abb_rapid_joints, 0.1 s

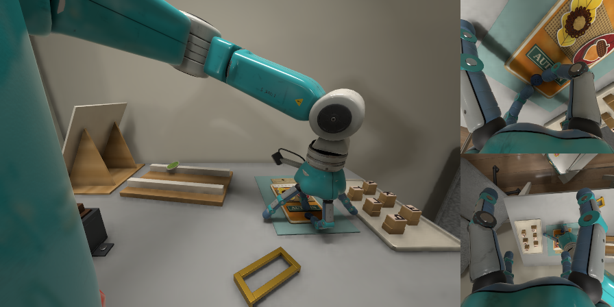R joints 102 33 -69 93 104 -96 -8, 418 -32 1057, 0 0 -100, 0 100 0, 126, tips 0 -73 123, 72 0 123, 0 72 123, -72 0 123. L joints 82 46 -94 103 -103 70 129, 455 185 809, 10 9 -99, 61 78 13, 22, tips 0 18 112, 92 0 112, 0 -17 111, -91 0 113. Torso joints 414. Head 49 19. Camera 138 71 1048, 62 72 -33, 76 -65 0
T_ROB_R: MoveAbsJ [102.1,33.3,-68.8,92.5,104.4,-96.2,-8.0], vmax, fine, tool0;
T_ROB_R: g_MoveTo 126.1;
T_ROB_R: Set_thumb [0.0,-72.6,123.2];
T_ROB_R: Set_index [72.4,0.0,123.3];
T_ROB_R: Set_middle [0.0,72.4,123.3];
T_ROB_R: Set_ring [-72.4,0.0,123.3];
T_ROB_L: MoveAbsJ [82.5,46.4,-94.1,102.8,-102.6,70.5,128.5], vmax, fine, tool0;
T_ROB_L: g_MoveTo 21.5;
T_ROB_L: Set_thumb [0.0,17.7,111.5];
T_ROB_L: Set_index [91.9,0.0,111.5];
T_ROB_L: Set_middle [0.0,-17.2,111.4];
T_ROB_L: Set_ring [-91.1,0.0,113.0];
Set_torso [413.7];
Set_head [49.3,19.0];

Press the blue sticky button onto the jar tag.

T_ROB_L: g_MoveTo 21.3;
T_ROB_L: Set_thumb [0.0,17.1,111.5];
T_ROB_L: Set_index [94.9,0.0,109.5];
T_ROB_L: Set_middle [0.0,-17.3,111.3];
T_ROB_L: Set_ring [-97.1,0.0,108.1];
